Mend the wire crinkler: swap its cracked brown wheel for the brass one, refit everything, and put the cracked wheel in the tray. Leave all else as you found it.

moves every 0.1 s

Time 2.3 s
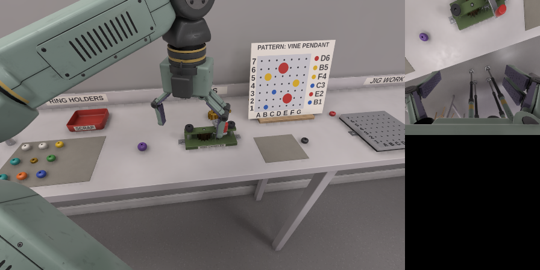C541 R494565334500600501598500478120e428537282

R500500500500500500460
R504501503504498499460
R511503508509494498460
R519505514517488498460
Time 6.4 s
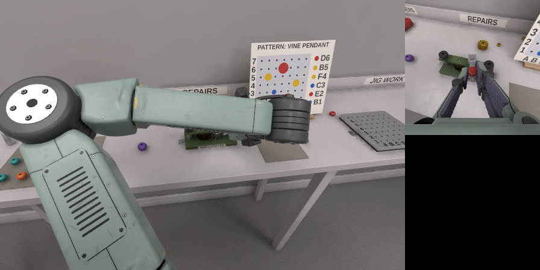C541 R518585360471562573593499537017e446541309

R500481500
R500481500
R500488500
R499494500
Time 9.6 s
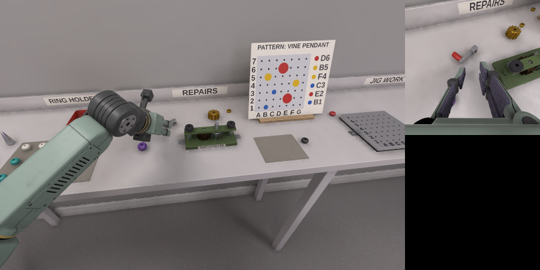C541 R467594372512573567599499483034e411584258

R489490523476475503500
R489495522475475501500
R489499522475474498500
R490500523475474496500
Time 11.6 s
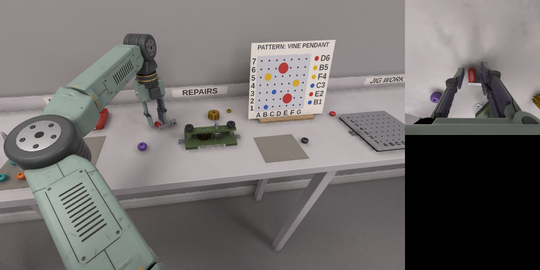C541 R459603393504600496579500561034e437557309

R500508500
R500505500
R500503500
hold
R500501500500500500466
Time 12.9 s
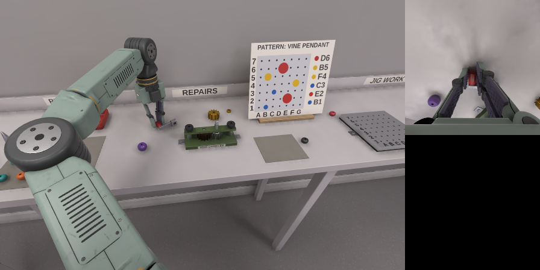C541 R459605393504600496579500561016e437559309

hold
R500489500
R500477500501500501500
R498468501508500505500
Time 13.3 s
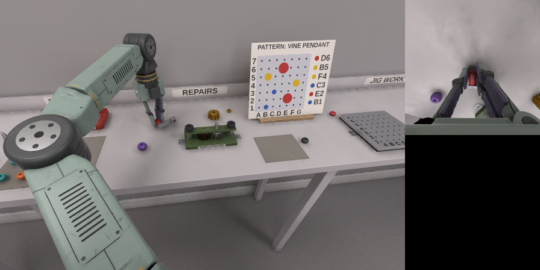C541 R459601393503600496579500562016e438556308

R495470503515500510500
R492479505522499515500
R491492506526498517500
R491498506528499517500
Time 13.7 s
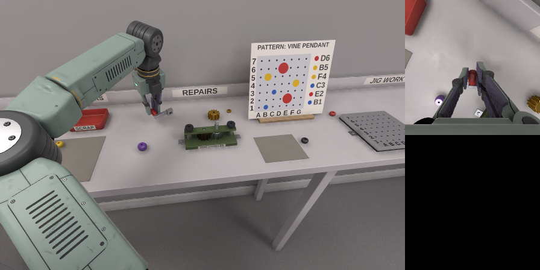C541 R456592395483595525578497562016e431549298

R491498505528499517500e481497469
R491498505528499518500e482511477
R492498505528499518500e485515483
R491497506528499518500e489511486
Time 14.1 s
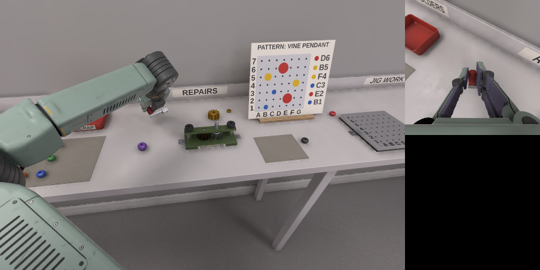C541 R452591397461571559578492561016e424551287

R491496505528499518500
R492500505526499516500
R494504504522499514500e498509502
R497511502515500509500e500508505
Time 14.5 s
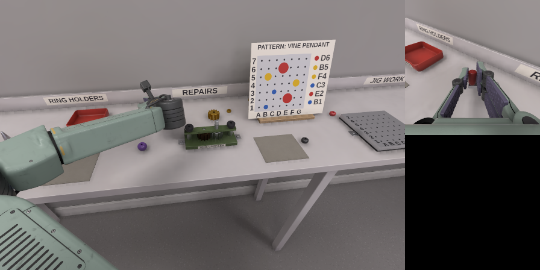C541 R449592399448534578580488559016e422555285

R499515501507500505500e500510506
R499518500e499512505
R500515500e500509504
R500509500e500504502
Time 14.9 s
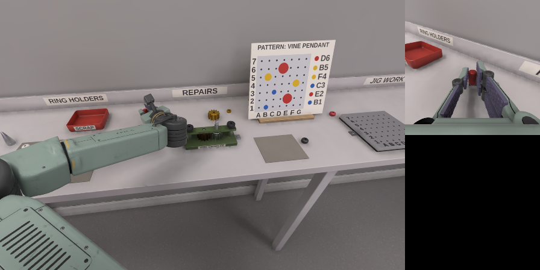C541 R449598399446527580580488558016e421559287

R500505500e500502501
R500502501e500502501
R500502500500500500516e500501500
hold
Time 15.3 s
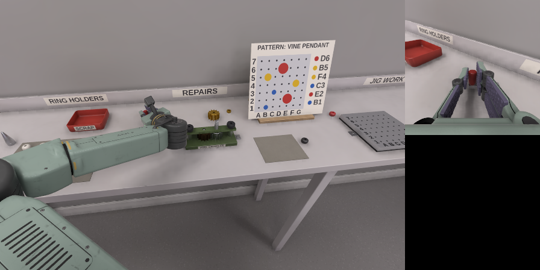C541 R449600399446526580580487558017e421560287

hold
hold
R500500501
hold
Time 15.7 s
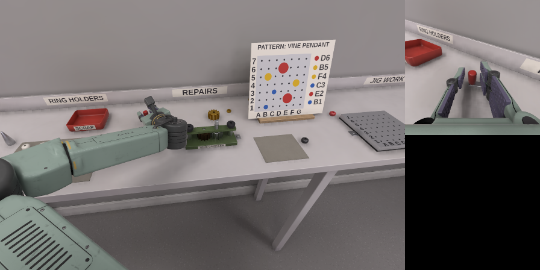C541 R449600399446526580580488558032e421560287

hold
hold
R500487499
R499475500499500499500
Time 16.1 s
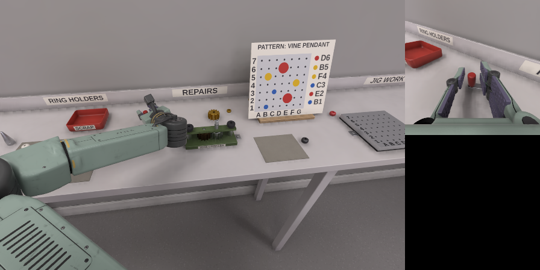C541 R449598399446527580580488558032e421559287

R499468500491501495500
R499471500482501489500e505467489
R500478499475501485500e505478495
R502489498472502482500e504496505
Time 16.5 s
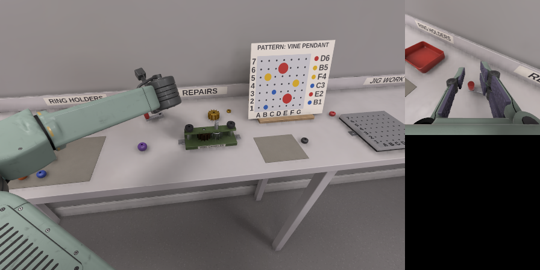C541 R448586399454555569579491560032e423549284

R502497498469503481500e507501515
R502497498469503481500
R503496498469502481500
R503496498469503481500
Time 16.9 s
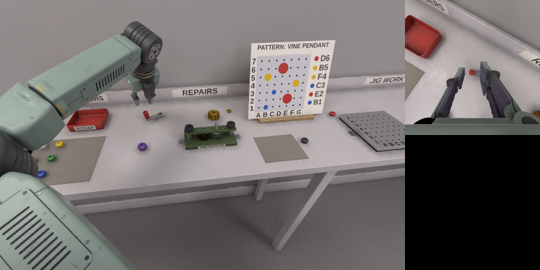C541 R449585398476589538580496560032e428549292

R505495497468507482500
R509494495470513484510
R516494493478528490500
R523494492486542496500
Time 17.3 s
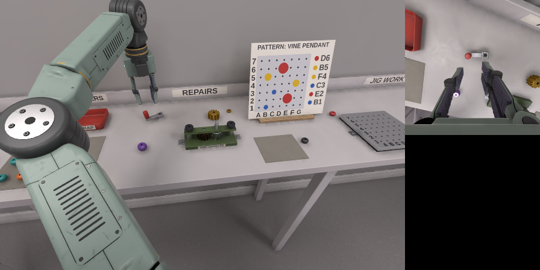C541 R455582396499600504594499534042e440549308

R528494491493551499500
R530495492498554500500
R530496491500556500500
R530496491500555501500
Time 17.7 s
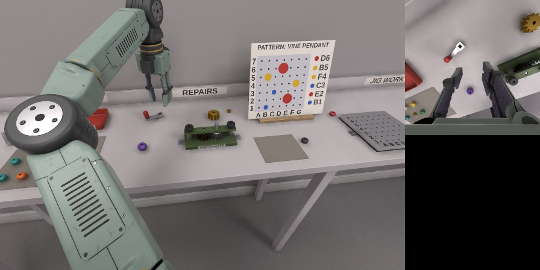C541 R467580392500600500591500458042e443549310

R532497490500555500500
R535497490500555500500
R536498490500554500500e505493501
R538499489499554500500e507492502
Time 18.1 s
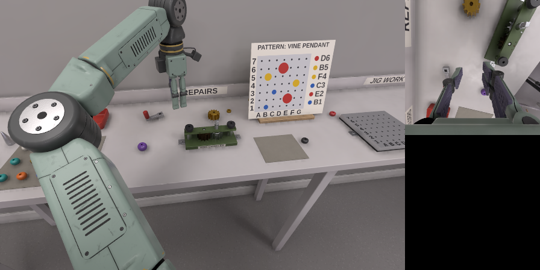C541 R482579388499600501533501406042e444548311

R539500488499554500500e507498505
R539501488499555499500
R539501489500556499500e509500508
R537502489500555500500e510496506
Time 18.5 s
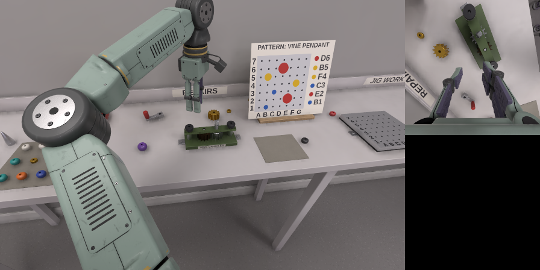C541 R498579383500600501456500410042e447548314

R535503490500555500500e510499507
R534505490499556500500
R532505491499556499500e510503509
R530506491500555500500e510499507
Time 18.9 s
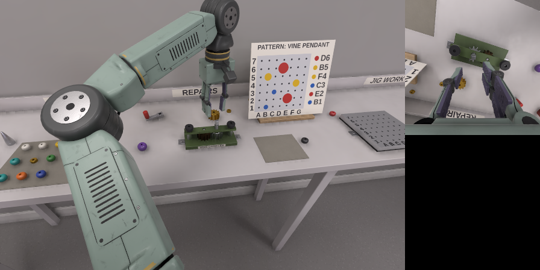C541 R512581379500600500405500469042e451548317

R528505491500552500500e510501507
R527506492500548500500
R522505494499540500500
R517503495499531499500
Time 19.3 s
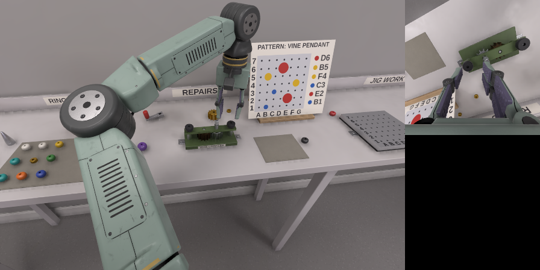C541 R522583376499600500406499533042e456550321

R509501497500518499500
R504501499500509500500
R502501500500504500500
hold
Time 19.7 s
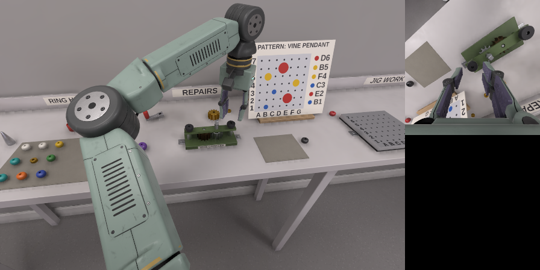C541 R524583375500600500411500545042e457551322

hold
hold
R499505500500507500500
R499510500500514500500
R500514500500515500500e495503498
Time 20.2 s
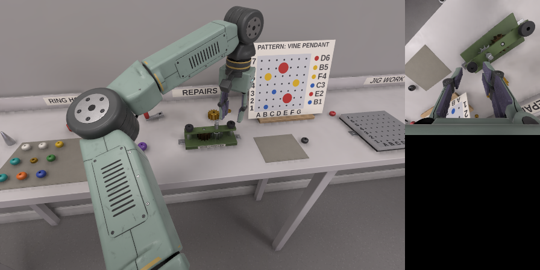C541 R524585375500600500415500553042e456553322

R500515500500512500500e496495496
R500513500500507500500e496496496
R500510500
R500507500500501500500
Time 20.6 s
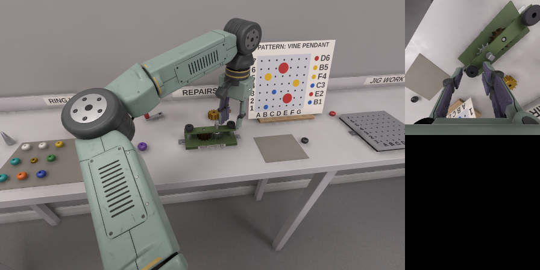C541 R524591375500600500422500563042e455552321

R500504500
R500502500
hold
R500500500500500500460
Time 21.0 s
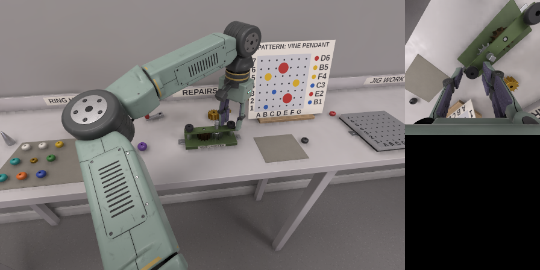C541 R524592375500600500422500563042e455553321

R500500500500500500460
R500500500500500500460
R500500500500500500461
hold
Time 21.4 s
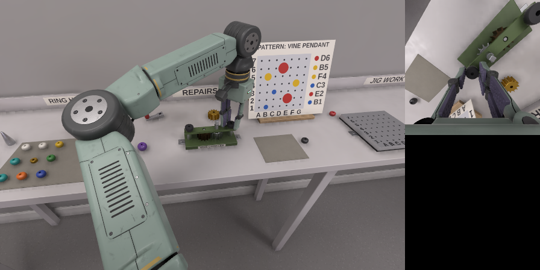C541 R524592375500600500422500563026e455553321

hold
hold
hold
hold
